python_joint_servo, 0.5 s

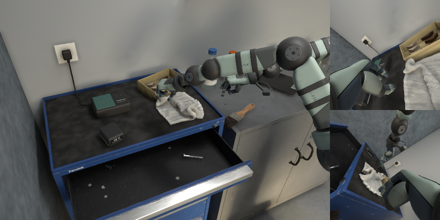R joints 122 -2 59 85 10 8 -51, 542 207 209, 31 33 -89, 44 78 44, 0, tips 18 38 67, 14 40 104, 5 36 62, -8 34 56. L joints 137 0 -40 86 -22 -4 29, 629 435 227, 25 -1 -97, -82 -53 -21, 13, tips 13 -21 105, 13 -57 106, 5 -37 62, -8 -34 56. Torso joints 701. Camera -87 864 806, 68 -41 -61, -51 -86 0
right.servo_j([2.124, -0.037, 1.026, 1.478, 0.177, 0.142, -0.895])
right.gripper.move(0.000)
right.move_thumb(0.018, 0.038, 0.067)
right.move_index(0.014, 0.040, 0.104)
right.move_middle(0.005, 0.036, 0.062)
right.move_ring(-0.008, 0.034, 0.056)
left.servo_j([2.397, -0.004, -0.705, 1.493, -0.388, -0.073, 0.502])
left.gripper.move(0.013)
left.move_thumb(0.013, -0.021, 0.105)
left.move_index(0.013, -0.057, 0.106)
left.move_middle(0.005, -0.037, 0.062)
left.move_ring(-0.008, -0.034, 0.056)
torso.move(0.701)

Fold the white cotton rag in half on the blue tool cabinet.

right.servo_j([1.947, -0.249, 1.005, 1.066, 0.166, 0.007, -0.866])
right.move_index(0.015, 0.041, 0.105)
right.move_middle(0.005, 0.037, 0.063)
left.servo_j([2.406, 0.033, -0.774, 1.453, -0.544, -0.142, 0.240])
